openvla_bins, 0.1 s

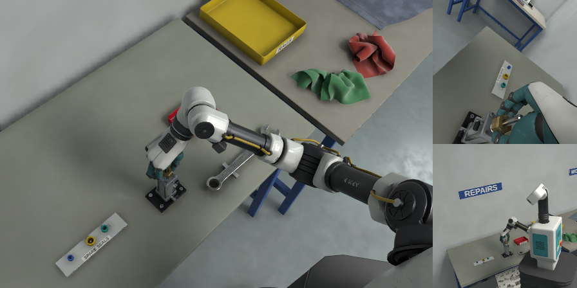R -130 72 1111, -11 48 87, -75 53 -39, 21, tips 16 27 124, 23 63 125, 6 64 125, -10 42 56, -22 41 51. Base. Camera 1157, 11 -49 -86

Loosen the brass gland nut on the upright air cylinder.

128 128 128 129 118 112 16 128 121 131 129 132 129 128 131 129 128 128 128 128 128 128 128 128 128
